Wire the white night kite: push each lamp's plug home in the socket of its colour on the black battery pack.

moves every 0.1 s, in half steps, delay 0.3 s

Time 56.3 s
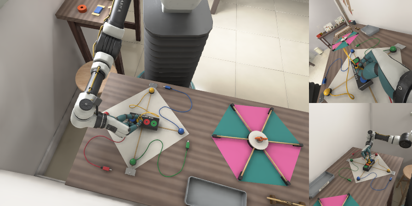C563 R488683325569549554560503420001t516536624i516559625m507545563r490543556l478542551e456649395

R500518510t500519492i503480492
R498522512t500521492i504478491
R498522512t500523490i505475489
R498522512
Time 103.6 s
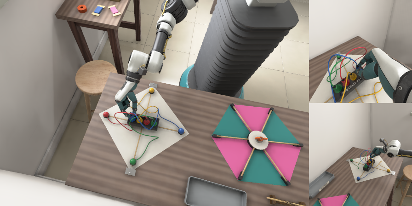C563 R481679330531571437410502457001t515535624i516558625m507545562r490542556l478542551e527637442

R505494504
hold
R502494504
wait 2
R503496503
R503500503498500499500
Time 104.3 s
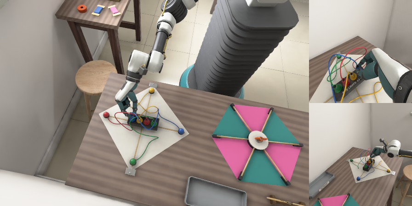C563 R481679330531571437410502457001t515535624i516558625m507545562r490542556l478542551e527637443

R500502503497500497500
R500506503
R502506501
R504508501498500499500
R503508503
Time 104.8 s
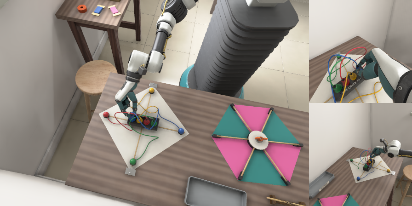C563 R481680330532570436410503457001t515535624i516558625m507545562r490542556l478542551e527637443

R503508503
R505508504
R505510504
R505512504
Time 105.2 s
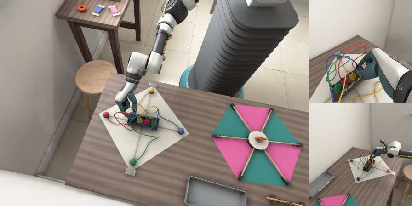C563 R481682330533569436410503457001t515535624i516558625m507545562r490542556l478542551e528638442

R503514503
R502496501
R503494503
hold
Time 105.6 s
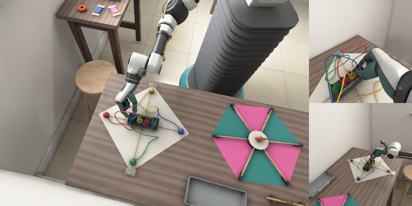C563 R481683330533569435410502457001t516535624i516558625m507545562r490542556l478542551e529638441

R504496501
hold
hold
Rt501514495i503485494m500500501r499501500
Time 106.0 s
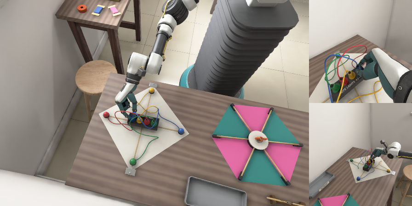C563 R481683330533569436410503457001t515535624i516558625m507545562r490542556l478542551e529638442

R506500502t502520493i504480492
R507506503t502520492i504479491
R507508503
R506510502t501520492
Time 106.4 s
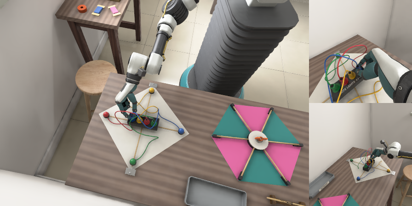C563 R481683330533569436410503457001t515535624i516558625m507545562r490542556l478542551e529638442

R504510501500500500500i492481491
R506514499t501520493i491481491
R507518501
R506524502t503519493i495479490
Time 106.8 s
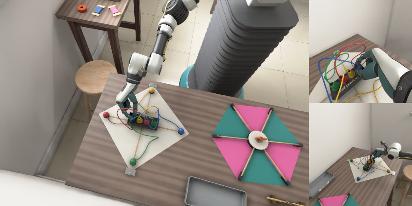C563 R481684331533569436410503457000t517536623i529555625m507545563r490543556l478542551e529639442

R506528505i502479491
R509530508t501519492
R512530504
R514528501t496520493i490482492
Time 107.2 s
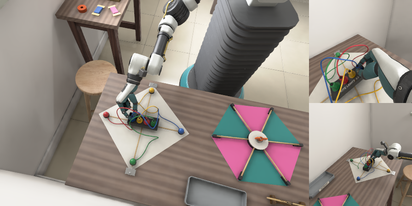C563 R481684330532569435410502457000t516537624i517558625m507545563r490543556l478542551e530639441

R514530501
R501500498502500501500
Rt498516493i500476490
hold
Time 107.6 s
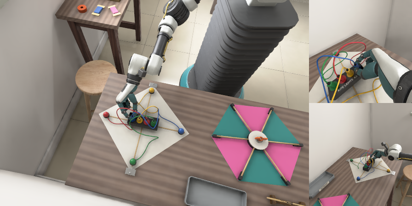C563 R481686331532568434409502458000t522537623i528559626m507545563r490543556l478542551e530640441

hold
Ri502480492
hold
Rt501512496i501486495
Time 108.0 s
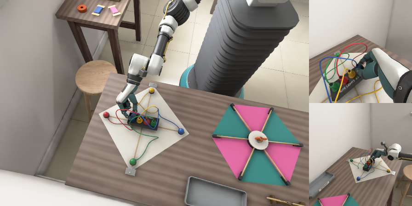C563 R481685330532568434410501457000t516537623i517559625m507545563r490543556l478542551e530639441

Rt500503499i500497499
R501508506t500498500i500501500
R501506506t500497500i500503500
Rt499498500
R504492501
R503488503500500500500
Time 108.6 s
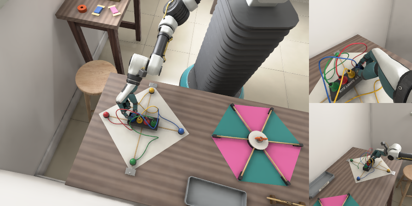C563 R481685331532568435410502457002t518536623i518561626m507545563r490543556l478542551e530640441

R498480509t499499500i499501500m500500501r500500501l500500501
R491466518503498500500t499498501m500499505r500500503l500498504
R480438531509494502500t498497501i498501500m500500506r500499503l500499503
R473414537516490503500m500500506r500498506l501498505
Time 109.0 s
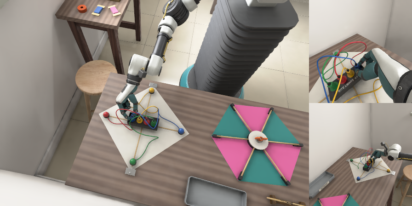C563 R481686331532569435409502458005t517534623i518562626m507545563r490543556l478542551e530640442

R471404539524484502500t499498500m500500503r500499504l500500503
R472416534528482497500t500494500i499504500m499500502r500500504l500500503
R469448526522486489500m499500502r500500502l500500502
R471478520512492482500t500496500r500500502
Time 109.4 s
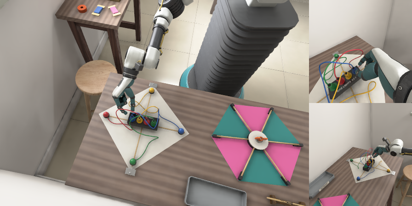C563 R477677335533572439411504455007t515532624i516563626m507545569r490541560l478540555e522631447

R481490521501496480500m500500502r500500502l501500501
R492484522497500485500l501500501
R499484520496502492500m500499501r500499501
R501488514m500499501r500499501
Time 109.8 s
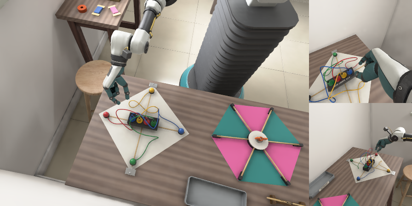C563 R471667341542577453415515449014t515526624i515567626m506545572r490541564l478540558e516618445

R504494508498500499500l500499501
hold
hold
hold
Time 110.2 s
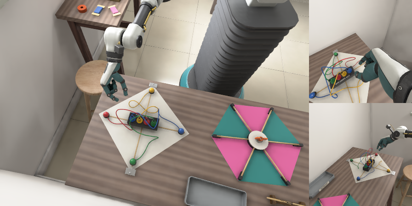C563 R470665344548573451417520448015t515526624i515567626m506544573r490540566l479540559e514613447

hold
hold
hold
R503496505
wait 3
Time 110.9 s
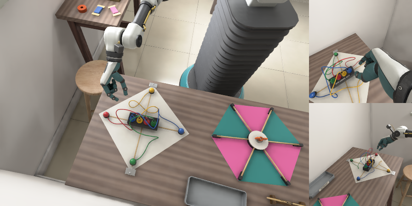C563 R470665344548573451417520448015t515526624i515567626m506544574r490540566l478539560e514613447

hold
hold
hold
hold
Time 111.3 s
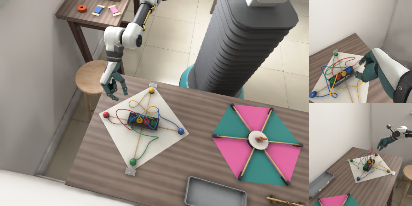C563 R470665344548573451417520448015t515526624i515567626m506544574r490540566l478539560e514612448

hold
hold
hold
hold
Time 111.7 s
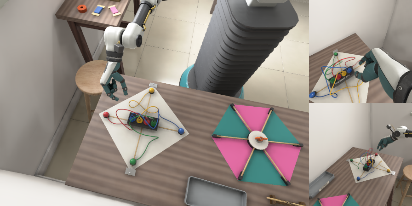C563 R470665344548573451417520448015t515526624i515567626m506544574r490540566l478539560e514612448

done
